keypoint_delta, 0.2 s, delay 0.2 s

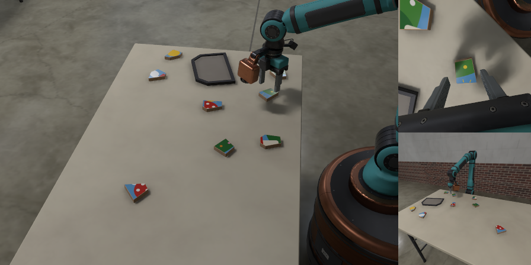R 234 947 1443, 0 100 0, 66 0 -75, 61. Camera 1777, -1 63 78, 100 1 0

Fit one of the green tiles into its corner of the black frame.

R499513500
